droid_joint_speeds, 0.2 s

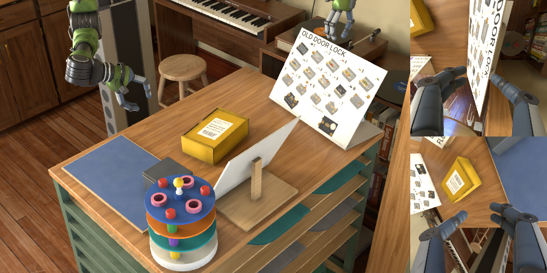R joints 31 13 86 73 -107 93, 533 -287 234, 15 49 -86, -21 -83 -52, 40, tips 0 -29 145, 12 28 147, -12 28 147. L joints 14 52 49 -26 -88 -107, 747 404 319, 8 -21 -97, 5 98 -21, 44, tips 0 31 146, 12 -30 146, -12 -30 147. Torso joints 836. Base. Camera 1824 -972 1160, -65 47 -60, 61 79 -4

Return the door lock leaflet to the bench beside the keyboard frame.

[0.01, 0.00, 0.00, 0.01, -0.01, -0.01, 0.69, 0.000, 0.000, 0.000, 0.000, 0.000, 0.000, 0.000, 0.000, 0.000, -0.01, -0.02, 0.05, 0.00, -0.03, 0.00, 0.65, 0.000, 0.000, 0.000, 0.000, 0.000, 0.000, 0.000, 0.000, 0.000, 0.000, 0.004, 0.185, -0.15]
